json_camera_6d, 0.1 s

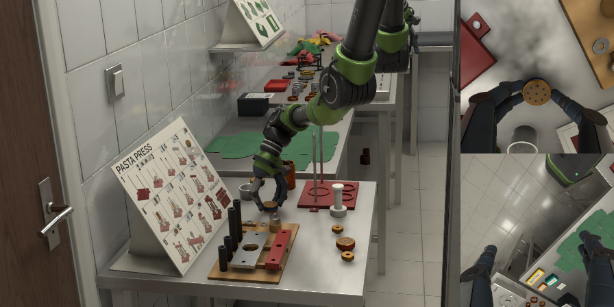R 573 -338 2175, 7 95 32, -86 21 -46, 126, tips 0 -75 146, 12 74 147, -12 74 147. L 110 138 1818, 6 95 32, -82 23 -53, 39, tips 0 28 145, 12 -28 146, -12 -27 146. Base. Camera 1522, -7 -95 -32
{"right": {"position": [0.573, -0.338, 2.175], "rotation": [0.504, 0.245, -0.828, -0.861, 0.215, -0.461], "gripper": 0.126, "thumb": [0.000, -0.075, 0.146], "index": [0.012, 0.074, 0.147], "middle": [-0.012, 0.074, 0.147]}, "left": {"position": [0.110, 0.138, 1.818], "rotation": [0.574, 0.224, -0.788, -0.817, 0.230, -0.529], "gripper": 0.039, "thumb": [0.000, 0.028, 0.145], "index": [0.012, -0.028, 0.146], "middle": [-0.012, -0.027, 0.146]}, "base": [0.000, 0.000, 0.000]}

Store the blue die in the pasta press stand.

{"right": {"position": [0.573, -0.338, 2.174], "rotation": [0.504, 0.244, -0.828, -0.861, 0.216, -0.460], "gripper": 0.126, "thumb": [0.000, -0.075, 0.146], "index": [0.012, 0.074, 0.147], "middle": [-0.012, 0.074, 0.147]}, "left": {"position": [0.114, 0.112, 1.814], "rotation": [0.549, 0.235, -0.802, -0.833, 0.230, -0.502], "gripper": 0.023, "thumb": [0.000, 0.009, 0.139], "index": [0.012, -0.011, 0.141], "middle": [-0.012, -0.012, 0.142]}, "base": [0.000, 0.000, 0.000]}
